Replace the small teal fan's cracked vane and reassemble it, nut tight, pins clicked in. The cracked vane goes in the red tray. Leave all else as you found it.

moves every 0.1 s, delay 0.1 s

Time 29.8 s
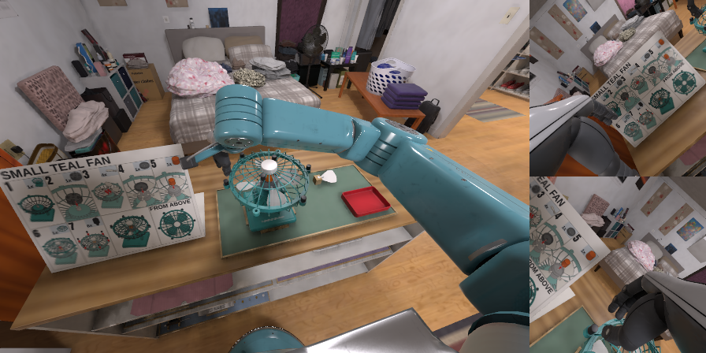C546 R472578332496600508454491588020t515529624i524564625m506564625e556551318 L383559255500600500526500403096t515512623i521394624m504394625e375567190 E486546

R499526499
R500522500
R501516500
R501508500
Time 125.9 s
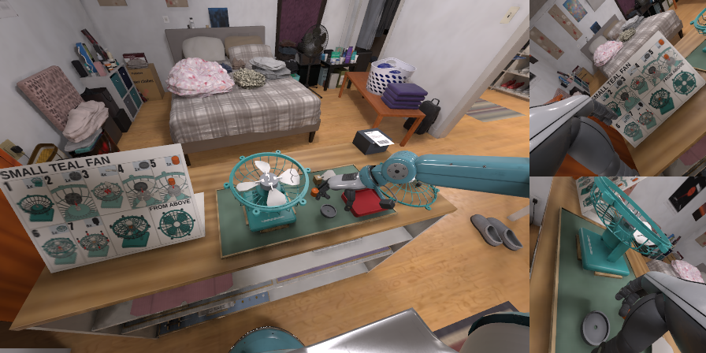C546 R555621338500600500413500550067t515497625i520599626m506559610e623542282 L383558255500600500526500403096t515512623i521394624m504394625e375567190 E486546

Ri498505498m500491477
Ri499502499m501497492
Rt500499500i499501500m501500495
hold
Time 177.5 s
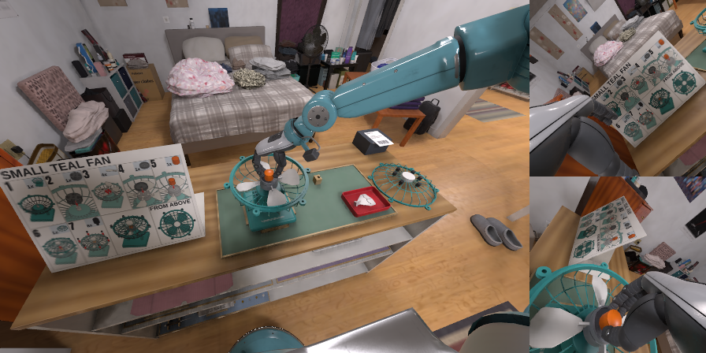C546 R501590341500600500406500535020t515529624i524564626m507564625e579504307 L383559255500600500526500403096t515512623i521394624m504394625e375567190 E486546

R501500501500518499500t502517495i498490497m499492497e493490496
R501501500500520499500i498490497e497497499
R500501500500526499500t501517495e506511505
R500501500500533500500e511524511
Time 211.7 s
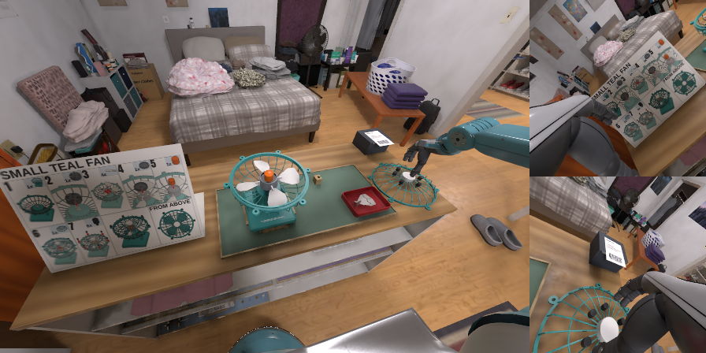C546 R635611372499600499532501595073t515503624i524591626m506590625e625540280 L383558255500600500526500403096t515512623i521394624m504394625e375567190 E486546

R515520505501496499500
R506522503
R501518501
R501509501
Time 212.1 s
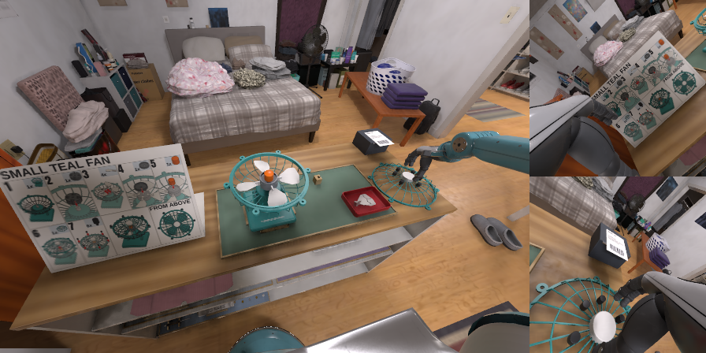C546 R641619374500600500527500596073t515503624i524591626m506590625e621543285 L383558255500600500526500403096t515512623i521394624m504394625e375567190 E486546

R500502501
hold
hold
R501507500t500502500i500498500m500498500
R501512500t500508500i500493500m500492500
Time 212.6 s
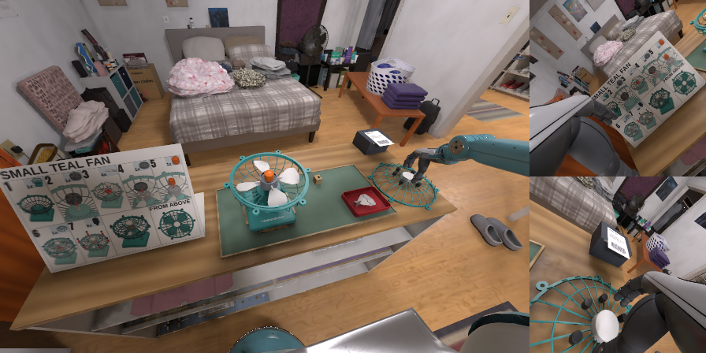C546 R641620374500600500527500596073t515503624i524591626m506590625e621544286 L383558255500600500526500403096t515512623i521394624m504394625e375567190 E486546

R501512501t500512500i500489500m500488500
R501507501t500512500i500489500m500488500
R500503500t500511500i500489500m500488500
Rt500510500i500488500m500488500
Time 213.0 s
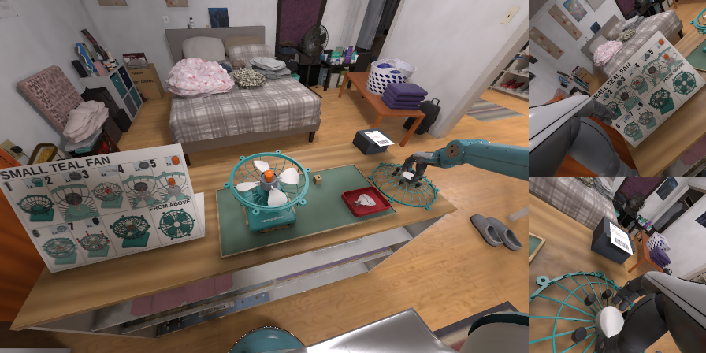C546 R641625375500600500527500596052t515513624i524581626m506580625e619546288 L383558255500600500526500403096t515512623i521394624m504394625e375567190 E486546

Rt500501500i500488500m500488500
Rt500502499i500499499m500499499
Rt501514497i499498498m500497497
Rt502526494i499495498m500494497
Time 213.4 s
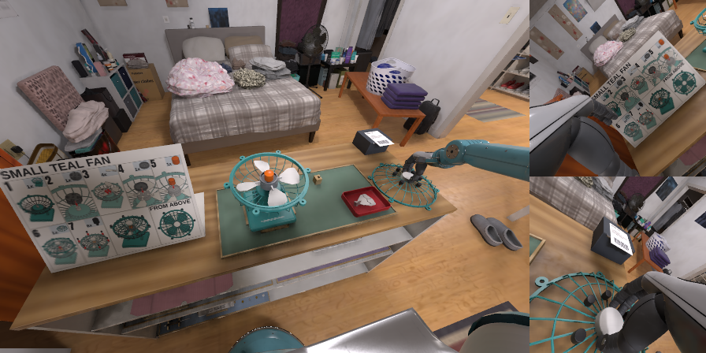C546 R641624375500600500527500596040t515515625i524570626m506570626e619546288 L383558255500600500526500403096t515512623i521394624m504394625e375567190 E486546

Rt502526494i499492498m499491497
R500499500t501525494i499487498m499486496
R500494500t501521495i499488498m499487497e501495500
R500487500t500516497i499491499m500489498e502490499
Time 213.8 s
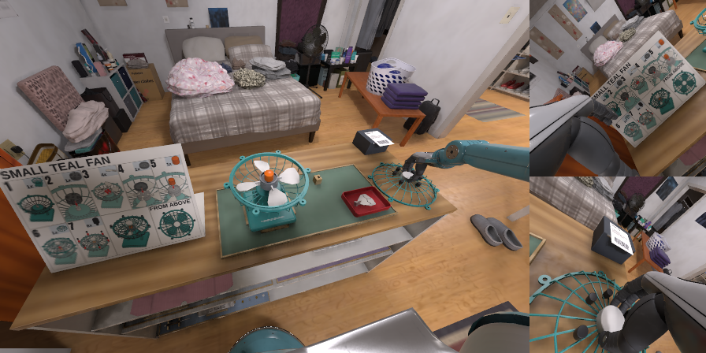C546 R641625374500600500527500596037t516520624i524572625m506573625e619546288 L383558255500600500526500403096t515512623i521394624m504394625e375567190 E486546

R499476500e506489493
R499469500t500517496e508490489
R494469499500499500500t501521495i499491498m500489496
R486472497t501523495i499490498m500488496
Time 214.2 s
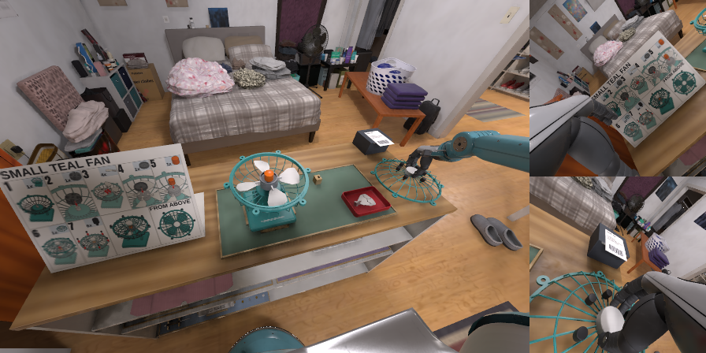C546 R641616374500600500527500596038t515519624i524571625m506572626e621542285 L383558255500600500526500403096t515512623i521394624m504394625e375567190 E486546

R473474494500497500500t502526493i498488497m500486495
R462473491500496500500
R453471489500495500500
R449468488499495501500
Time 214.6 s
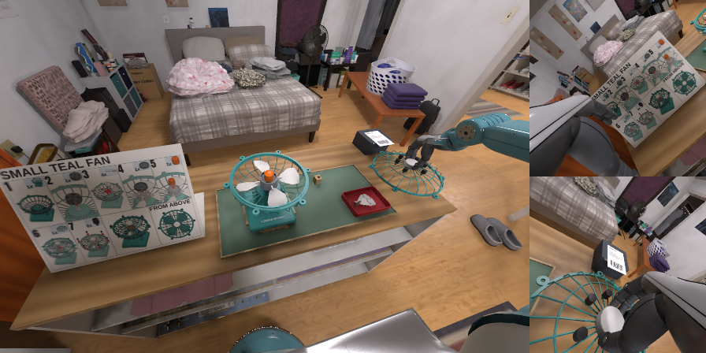C546 R631604372500600500523500597037t515519624i524571625m506572625e626540278 L383558255500600500526500403096t515512623i521394624m504394625e375567190 E486546

R446467488499495501500
R446467488499495500500
R445467488499495500500
R445466488499495501500
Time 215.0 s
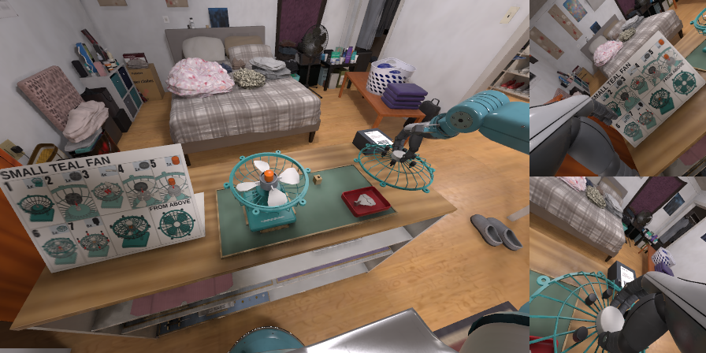C546 R609591367501600500517500599037t515520624i524571625m506572625e628539273 L383558255500600500526500403096t515512623i521394624m504394625e375567190 E486546

R445467487499494501500
R444469487499494501500
R443473487499494500500
R442478488500494500500e487484520
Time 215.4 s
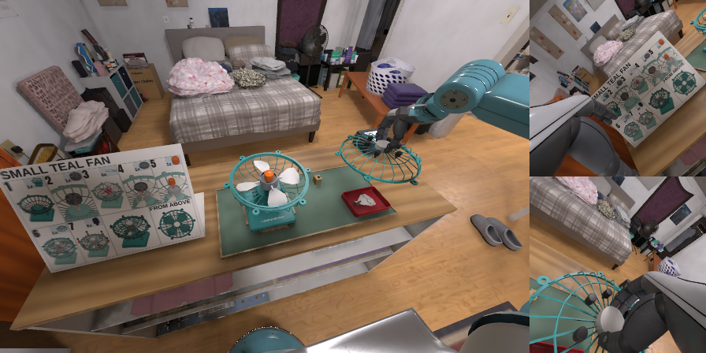C546 R586577361500600500509500600037t515520624i524571625m506572625e626536277 L383558255500600500526500403096t515512623i521394624m504394625e375567190 E486546

R440486487500493500500e484482522
R439492486499492501500
R438497486499492500500
R438499486500492500500
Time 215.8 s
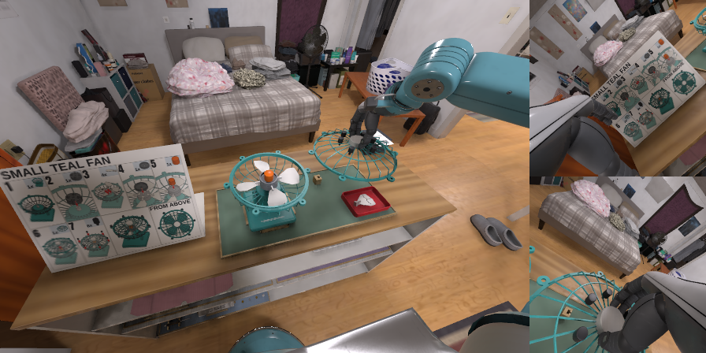C546 R561570355500600500499500600037t515520624i524571625m506572625e620529287 L383559255500600500526500403096t515512623i521394624m504394625e375567190 E486546

R437500485500492501500e470483529
R437500485499492501500e465481529
R437500486500492500500
R438500486500492500500
